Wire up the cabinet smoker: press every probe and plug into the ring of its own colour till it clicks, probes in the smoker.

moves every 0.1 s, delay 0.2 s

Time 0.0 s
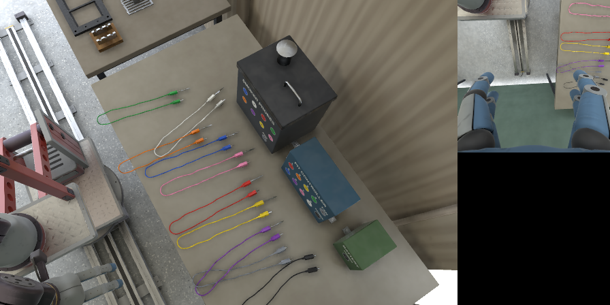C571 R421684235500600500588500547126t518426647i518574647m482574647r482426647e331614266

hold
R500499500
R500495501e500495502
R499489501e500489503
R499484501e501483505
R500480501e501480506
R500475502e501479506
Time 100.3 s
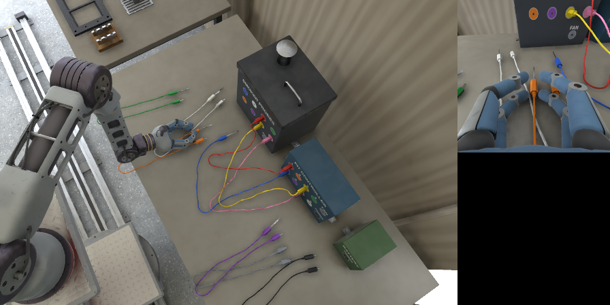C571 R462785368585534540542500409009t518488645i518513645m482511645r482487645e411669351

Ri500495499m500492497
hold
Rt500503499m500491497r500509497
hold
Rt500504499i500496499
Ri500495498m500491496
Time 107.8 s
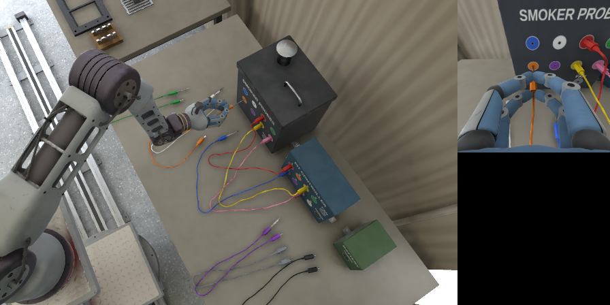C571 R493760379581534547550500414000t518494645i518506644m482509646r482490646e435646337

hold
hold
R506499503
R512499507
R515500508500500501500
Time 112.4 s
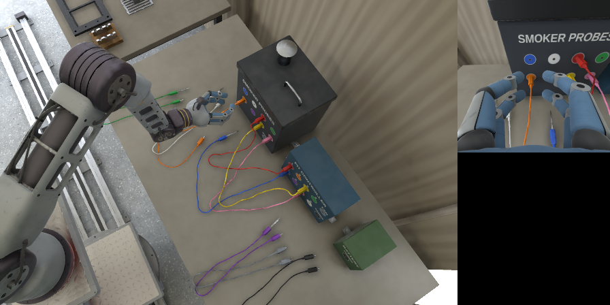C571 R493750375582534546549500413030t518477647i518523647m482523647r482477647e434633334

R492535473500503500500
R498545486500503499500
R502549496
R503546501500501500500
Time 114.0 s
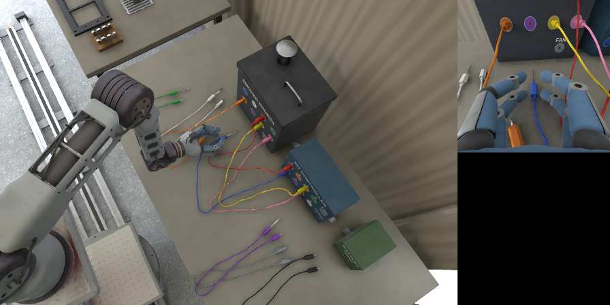C571 R488783361584534542544500410019t518482647i518518647m482518647r482482647e437667338

R500504500t500502499i500497499m500498499r500503499
Rt500505498i500494498m500494498r500506498
Rt501500500i500499500m500500501r500501500
Rt500502500i500496499m500496499r500504499
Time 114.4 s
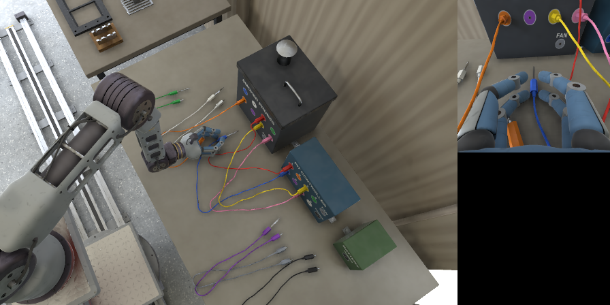C571 R488785361584534542544500410012t518485645i518514646m482514645r482486646e437669338

Rt500505499i500493498m500493498r500508498
Rt500508498i500490496m500489496r500511496
Rt500507498i500491497m500491497
Ri500494498m500491497r500509497
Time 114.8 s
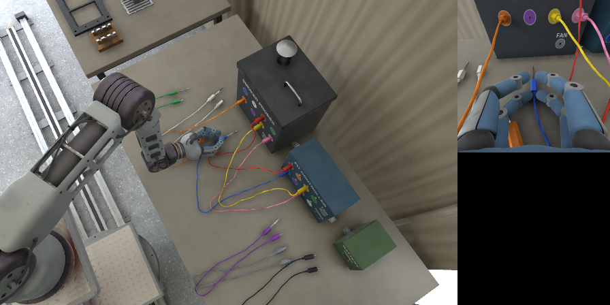C571 R488785361584534542544500410000t518491644i518507643m482510645r482491645e437669338

Rt500504499i500495499m500490497r500510497
Ri500495498m500490496r500510496
Ri500494498m500489496r500511496
Rt500505498
hold
Rr500512495
Rt500505498i500493497m500488495
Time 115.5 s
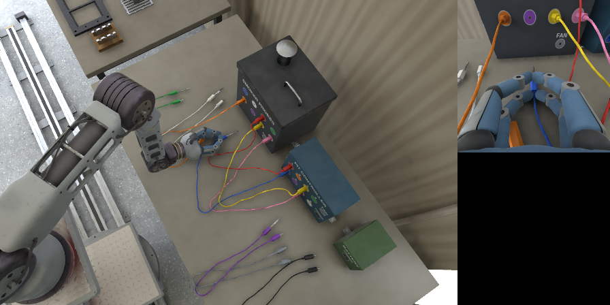C571 R488785360584534542544500410000t519493645i518504644m482510646r482491646e437669338

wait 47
R499490500
R498479499
R498466499
R499458499500499500500
R499452500500498500500
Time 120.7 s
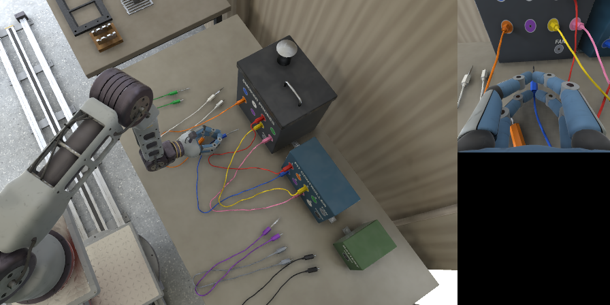C571 R487777360584534542544500410000t519493645i518504644m482510646r482491646e437661338

R500450500500498500500
R500449501500498500500
R501450503500497499500
R501455513
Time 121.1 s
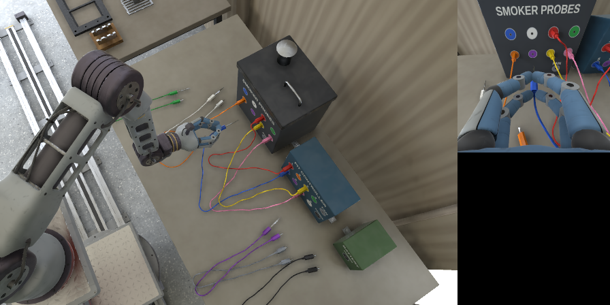C571 R487756360583534544547500412000t519493645i518504644m482510646r482491646e436639334

R501462524500498500500
R502479534
R505498537
R507512529
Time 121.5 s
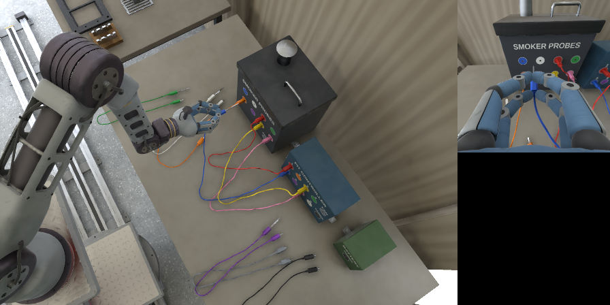C571 R487740369582534547550500413000t519493645i518504644m482510646r482491646e431624331

R508516516
R506512506
hold
hold
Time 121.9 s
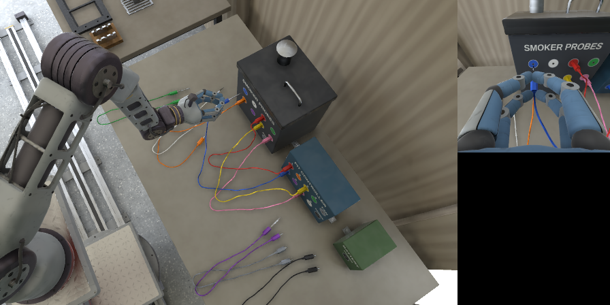C571 R490745378582534547550500413000t519493645i518504644m482510646r482491646e431630334

hold
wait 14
R502500502
R505500503
R506500503499500501500
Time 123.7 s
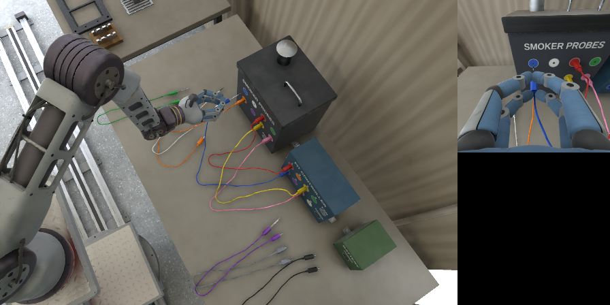C571 R490745378582534547550500413000t519493645i518504644m482510646r482491646e431630334

R504500503
R503500503500500500500
R503500502
R504500502
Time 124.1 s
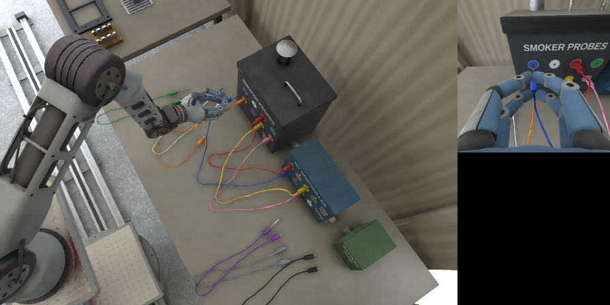C571 R492745379581535546550500413000t519493645i518504644m482510646r482491646e432631334

R503500502
R502500501
hold
hold
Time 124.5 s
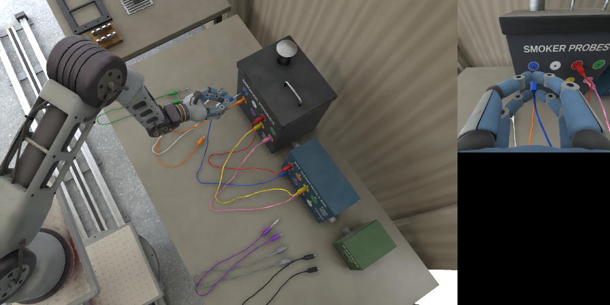C571 R494746380581535546550500413000t519493645i518504644m482510646r482491646e432631334

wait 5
R506500503
R512500507
R514500508
R513499508
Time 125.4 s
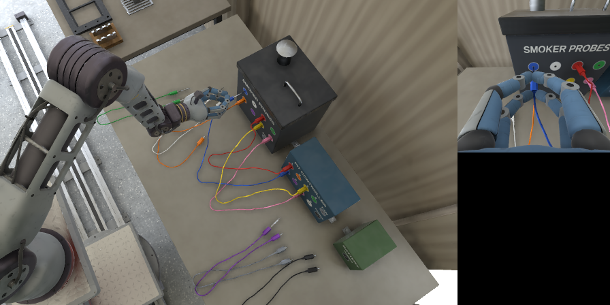C571 R496745381581535547550500413000t519493645i518504644m482510646r482491646e433631333

R513499508
R514500508
R515499509
R515499509
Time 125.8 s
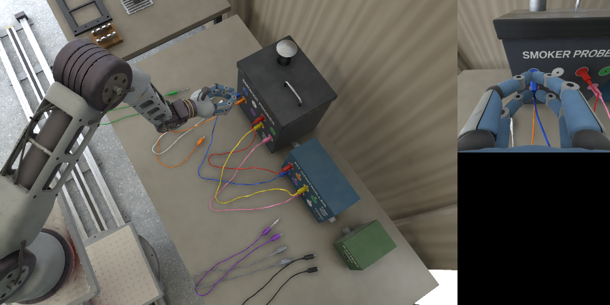C571 R500745384581535546550500413000t519493645i518504644m482510646r482491646e435632332

R514499508
R512499507
R509499505
R508499504
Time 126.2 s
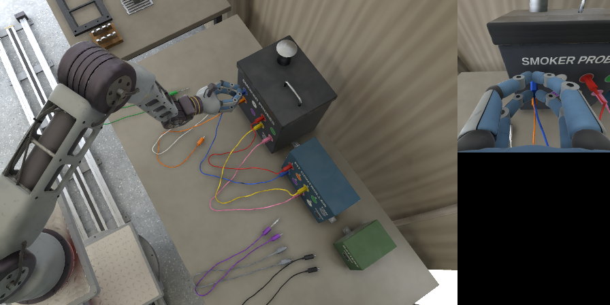C571 R505745387581536546550500413000t519493645i518504644m482510645r482491645e437633332

hold
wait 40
R507499503
R503500501t500503499i500496499m500491497r500509497
R498499498t500495500i500506501m500500499r500499499
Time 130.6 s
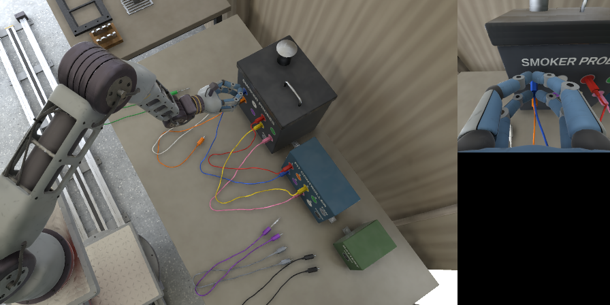C571 R505745387581537546550500413000t519493645i518504644m482510645r482491645e437633332

R491496494t500487502i500515503m500510501r500489501
R485491487t500486501i500518502m500513501r500486501
R482487475i500514502m500512502
R483486463
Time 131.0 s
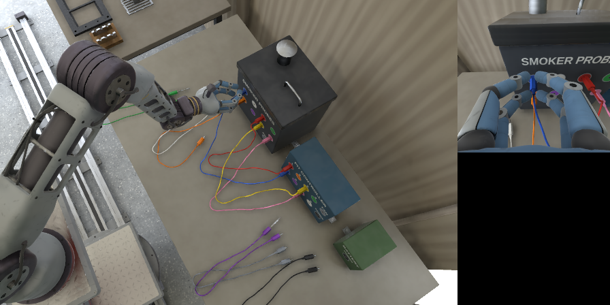C571 R501743384581535547550500413018t519482646i518516646m482517646r482484646e435631332

R493492453500499500500
R504501448500498500500t500499501i500501500
R512507446500497500500
R515509447500497500500
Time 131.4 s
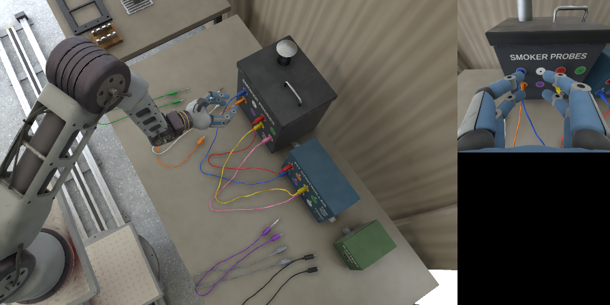C571 R498740365581535548551500414030t519477646i518523647m482522647r482477647e440624325

R517510447500497500500
R517511447500496499500
R516511447500496499500
R516511447500496500500
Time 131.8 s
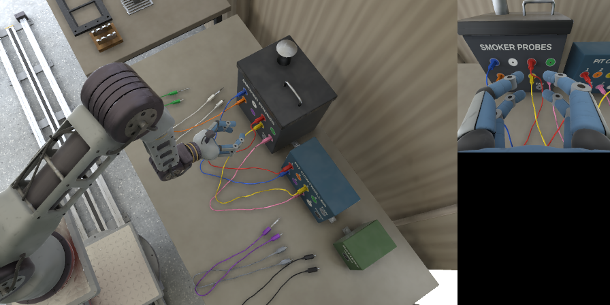C571 R504744342578535552555500417030t519477647i518523647m482523647r482477647e456627310

R517510448500496500500
R517511447500496500500
R516511447500496500500
R517510447500496500500
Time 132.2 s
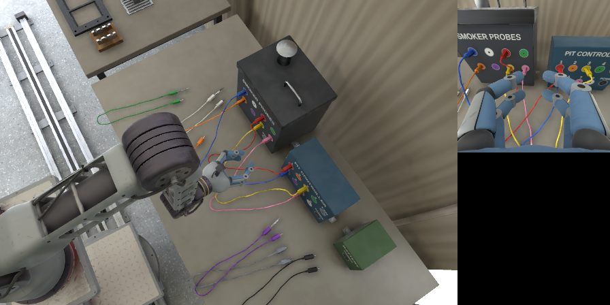C571 R511749320575535556560500420030t519477647i518523646m482523647r482477647e472632288

R517510447500496500500
R517510447500496500500
R516511447500496500500
R516513448500497500500
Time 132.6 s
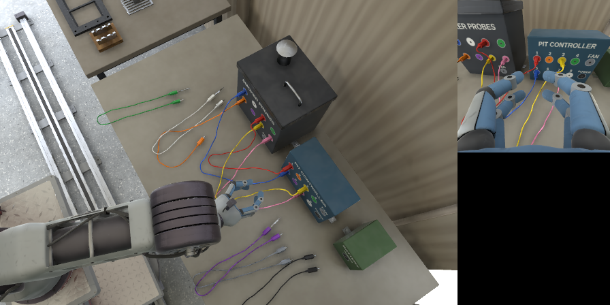C571 R518753297572534561565500424030t519477647i518523646m482523647r482477647e481637260

R516520452500498500500
R516528459
R513538473500499500500
R510544487
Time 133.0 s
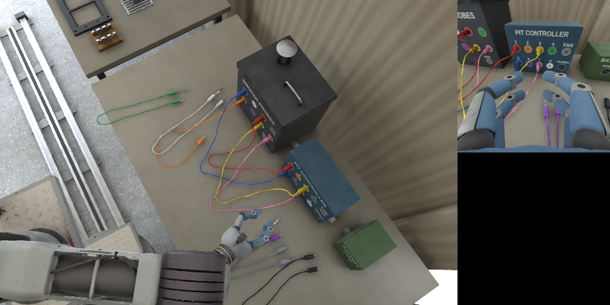C571 R524761277570534563567500426030t519477647i518523647m482523647r482477647e483645237

R506541497
R503531501
R502516502
R501505501
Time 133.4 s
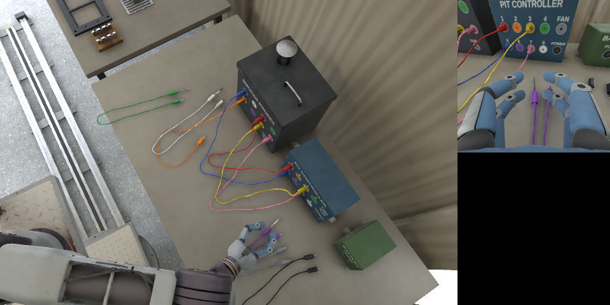C571 R527778274569534564568500427030t519477647i518523647m482523647r482477647e484662233

hold
hold
R499505499t500503500i500498500m500498500r500502500
R498509498t500506500i500495500m500495500r500505500
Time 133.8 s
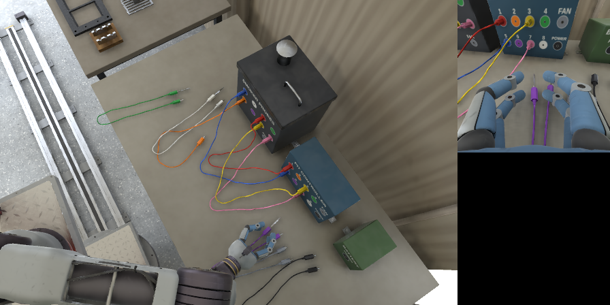C571 R527779274569534564568500426030t519477647i518523647m482523647r482477647e485663234

R498511498m500495500
R500510499500501500500t500504500i500495500m500495500r500505500
R500509500t500503499i500497499m500496499r500503499
R500507500t500507497i500492497m500492497r500508497
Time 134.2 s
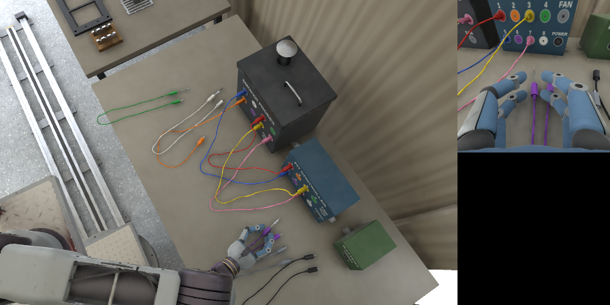C571 R527783273570534563567500426020t519483647i518518647m482518647r482482647e485667233

R500504500t500501500i500500501m500499500r500501500
Ri500500501r500500501
Rm500503502
Rt500501500i500499500m500500501r500499501
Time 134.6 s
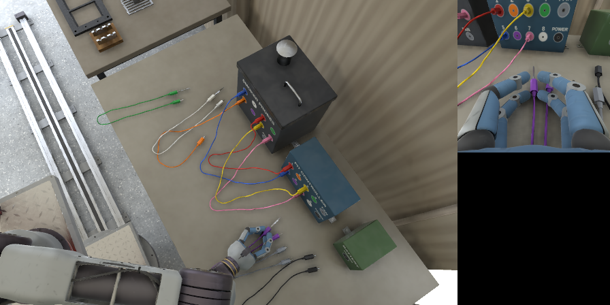C571 R527785273570534563567500426014t519485646i518516646m482514646r482485646e485669233

Rt500505500i500495500m500496500r500503501
Rm500495500r500504501
Rt500505500i500495500m500495500r500504500
Rt500505500i500495500m500495500r500506500
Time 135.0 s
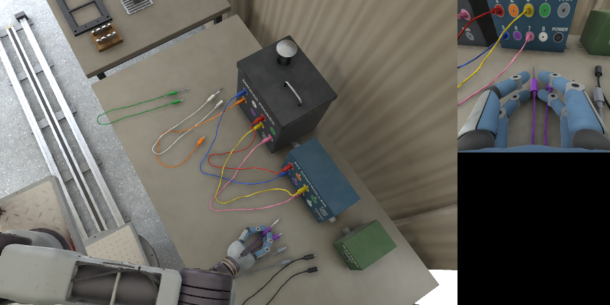C571 R527785273570534563567500426008t519489647i518513647m482513647r482486647e485669233

Rt500505500i500495500m500494500r500506500
Rt500505500i500495500m500494500r500506500
Rt500505500i500495500m500498499r500502499
Rt500505500i500494500m500499499
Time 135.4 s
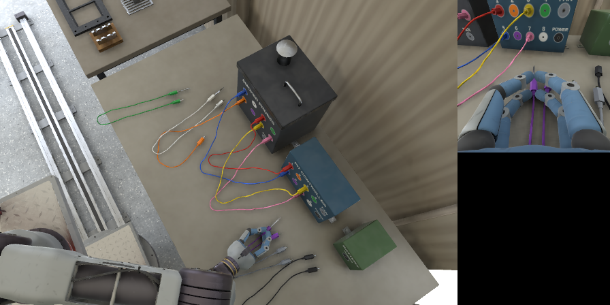C571 R527785273570534563567500426000t519494647i518508647m482509648r482490648e485669233

Rt500505499i500493499
Rt500503498i500495497m500495498r500505498
Rt500507496i500489495m500490496r500511496
Rt500511495i500485492m500485494r500516494
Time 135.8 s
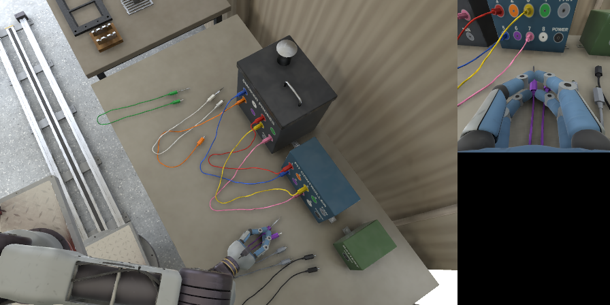C571 R527785273570534563567500426000t519495648i518507648m482509647r482489647e485669233

Rt500512495i500483492m500484493r500517493
R500499500
R499489499
R498476498
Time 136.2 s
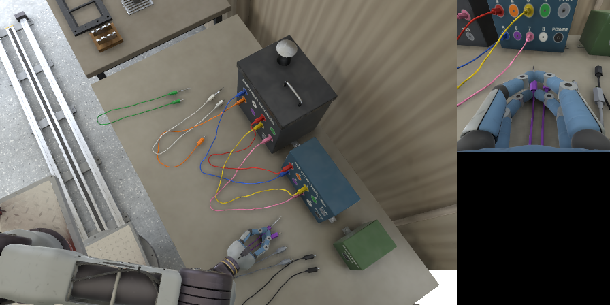C571 R527785273570534563567500426000t519496647i518507648m482508647r482491647e485668233

R499462498
R499452500
R497448506
R495451515500501500500
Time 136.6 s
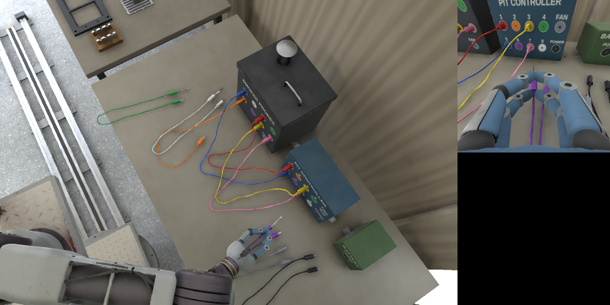C571 R526770273570534563567500426000t519496647i518507648m482508647r482491647e484654233

R490462530500502500500
R486474543500503500500
R483483550501503500500
R483485552501504500500
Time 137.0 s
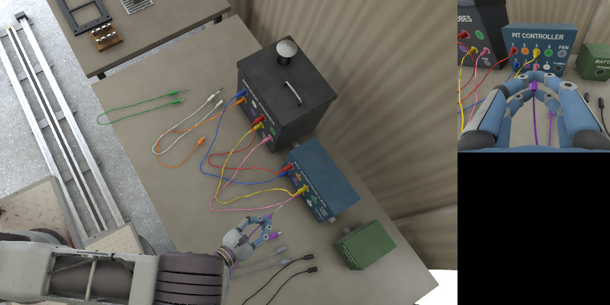C571 R522753284572535561565500424000t519496647i518507648m482508647r482491647e481637246

R483486552500504500500
R482486552500505499500
R482487551500505499500
R482487552500504500500
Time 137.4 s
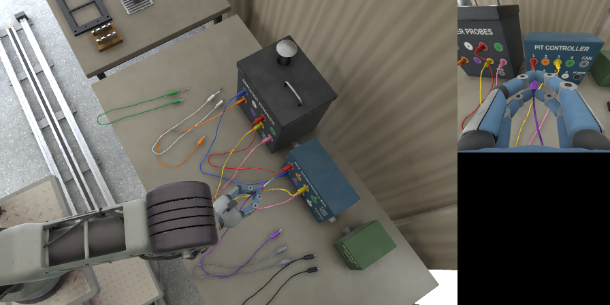C571 R515747306575534556560500420000t519496647i518507648m482508647r482491647e476631273

R483486551500504500500
R483486551500504500500
R482487551500504500500
R482486552500504500500
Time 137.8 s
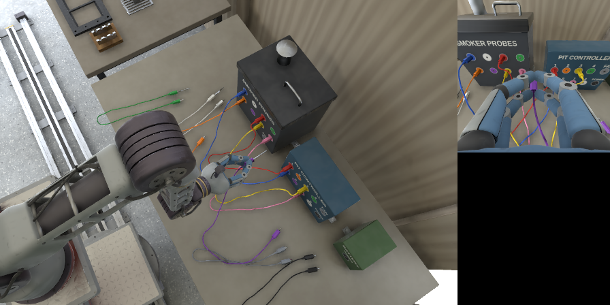C571 R508741328578534552555500416000t519496647i518507648m482508647r482491647e463625298

R482487552
R484491550
R489509542
R494528533
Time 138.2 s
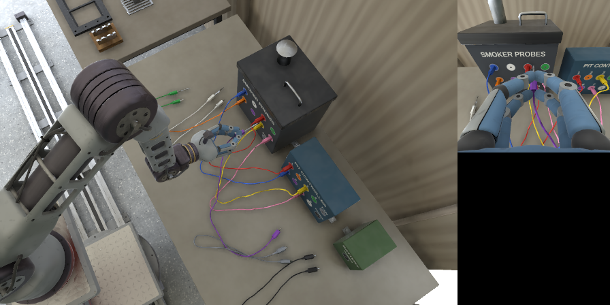C571 R500736350580534549552500415000t519496647i518507648m482508647r482491647e447620316

R499543519
R502547508
R504542502
R503531502
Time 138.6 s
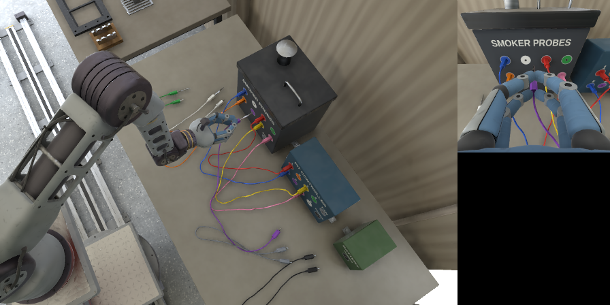C571 R499752360580534549552500414000t519496647i518507648m482508647r482491647e446636325

R500516504
R497505506
R495500507
R495500508
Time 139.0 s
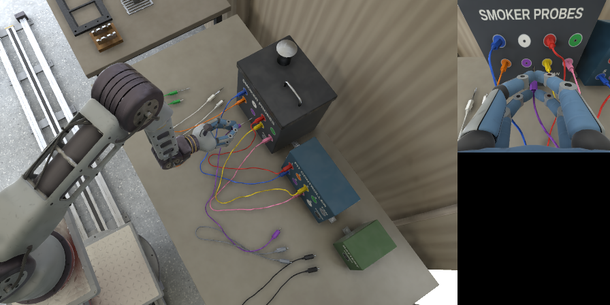C571 R500760361580534549552500415000t519496647i518507648m482508647r482491647e447644328

R496500508500501500500
R496500507
hold
hold
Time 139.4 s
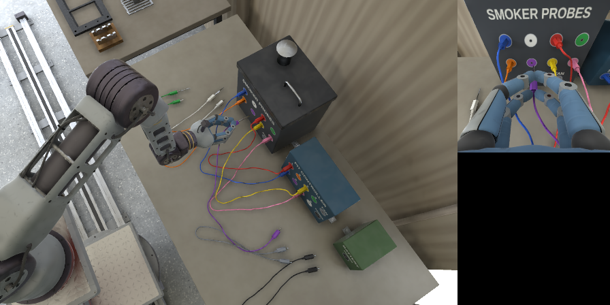C571 R498761364581534548551500414000t519496647i518507648m482508647r482491647e444644330

hold
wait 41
R503499503
R505499505
R505500504
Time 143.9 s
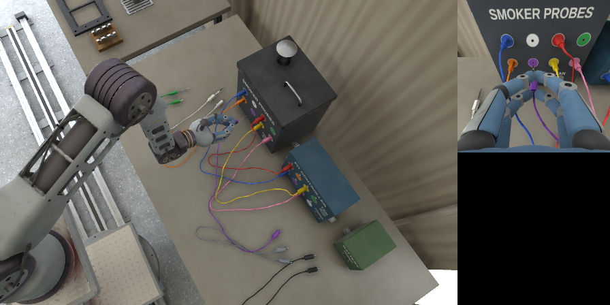C571 R498760365581534548551500414000t519496647i518507648m482508647r482491647e444644330

R504501503
R504500502
R503499502
R503500502
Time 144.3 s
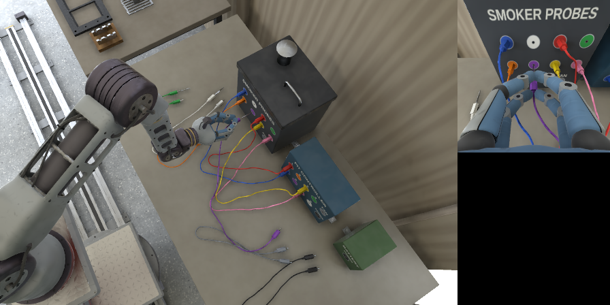C571 R500760367581534548551500414000t519496647i518507648m482508647r482491647e444644330

R503500502
R502500501
hold
hold
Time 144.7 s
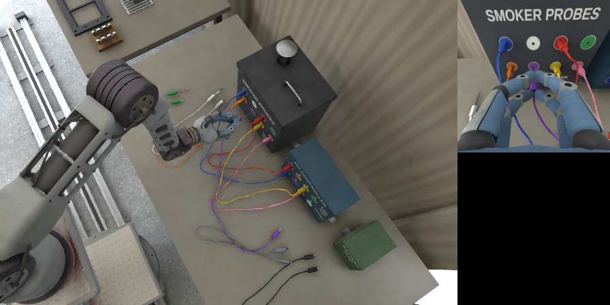C571 R501760367581534548551500414000t519496647i518507648m482508647r482491647e445644330

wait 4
R506500504
R512500507
R515500509
R514500508
R515499509
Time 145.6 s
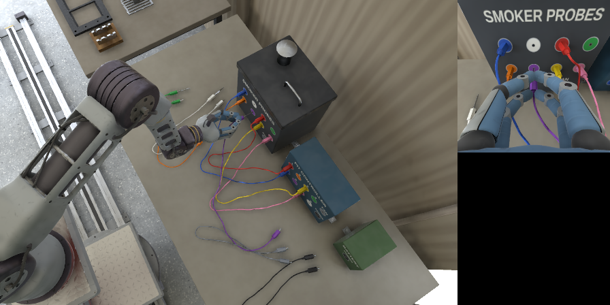C571 R504760369581534548551500414000t519496647i518507648m482508647r482491647e446645329

R515499509
R518498511
R520499512
R515499509
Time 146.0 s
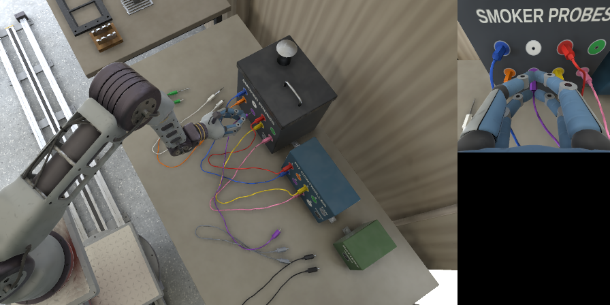C571 R509760372580535548551500414000t519496647i518507648m482508647r482491647e447645328

R513500508
R510499506
hold
hold
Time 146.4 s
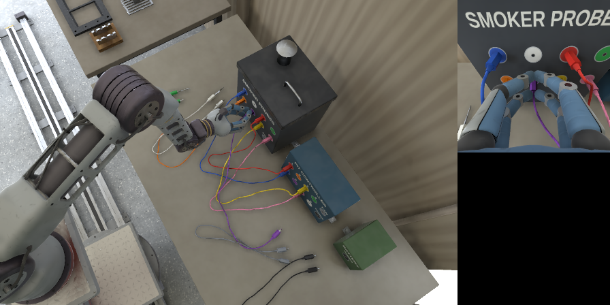C571 R512760374580536548551500414000t519496647i518507648m482509647r482491647e448645327

hold
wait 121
R504500503i500484492
R498499499t500504497i500491495m500491496r500509496
R492495495t500491499i500505498m500504499r500496499
